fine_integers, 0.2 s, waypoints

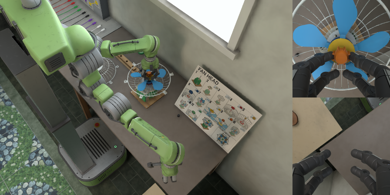R 122 -670 208, 0 1 -100, 56 83 1, 36, tips 19 -26 147, 18 26 146, -18 26 147, -18 -26 147. L 422 -210 206, 0 0 -100, 85 -53 0, 23, tips 18 19 147, 18 -20 148, -18 -10 145, -18 11 145. Base. Camera -165 -854 1350, 35 40 -84, 75 -66 0
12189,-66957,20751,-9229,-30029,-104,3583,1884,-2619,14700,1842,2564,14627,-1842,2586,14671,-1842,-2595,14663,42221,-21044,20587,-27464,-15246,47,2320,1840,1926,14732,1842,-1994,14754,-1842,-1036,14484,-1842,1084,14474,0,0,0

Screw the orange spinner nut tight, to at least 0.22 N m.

12211,-66961,20744,-9228,-30026,-82,3590,1880,-2602,14696,1842,2552,14631,-1842,2616,14694,-1842,-2537,14672,41657,-20320,20513,-30416,-7750,75,820,1849,1382,14633,1842,-1224,14540,-1842,-1330,14578,-1842,1299,14548,-4,-1,3
